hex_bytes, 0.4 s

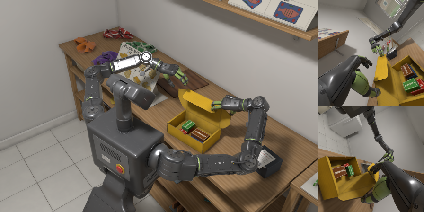R 316 972 1213, -21 79 57, -93 -35 14, 81, tips 15 -1 125, 24 95 125, 7 94 125, -10 40 66, -22 39 60. L 103 908 1365, 56 82 -10, -68 52 51, 76, tips 15 -2 124, 24 -92 125, 6 -93 125, -10 -40 66, -21 -39 60. Base. Camera 2022, 0 61 79, 100 0 0

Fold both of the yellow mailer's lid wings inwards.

8008008008008008002B880080080080080080080080080080080080080080080076289688E9E1894DAA2B9800800800800800800800800800800800800800800800800800800
